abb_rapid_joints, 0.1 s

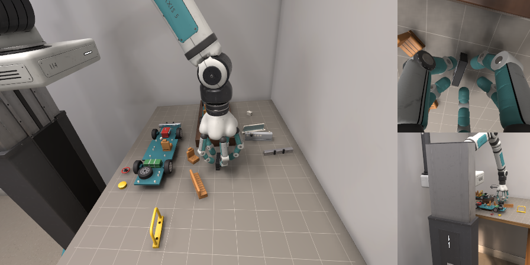R joints 14 58 93 0 29 31, 595 -134 39, 0 0 -100, 70 -72 0, 43, tips 0 -30 147, 28 -9 146, 18 24 147, -17 24 147, -29 -9 146. Torso joints 806. Base. Camera 571 -560 406, -6 84 -55, 99 0 -11
MoveAbsJ [14.2,57.9,93.2,0.1,28.5,31.5], vmax, fine, tool0;
g_MoveTo 43.4;
Set_thumb [0.0,-29.6,146.7];
Set_index [28.5,-9.5,146.2];
Set_middle [17.6,24.0,146.7];
Set_ring [-17.2,24.2,146.8];
Set_little [-28.7,-8.9,146.3];
Set_torso [806.0];
Set_base [0.0,0.0,0.0];

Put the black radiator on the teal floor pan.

MoveAbsJ [14.2,58.8,93.0,0.1,28.0,31.5], vmax, fine, tool0;
g_MoveTo 38.4;
Set_thumb [0.0,-26.1,146.7];
Set_index [26.0,-9.0,146.2];
Set_middle [15.6,21.0,146.7];
Set_ring [-15.2,20.7,146.8];
Set_little [-26.2,-8.4,146.3];
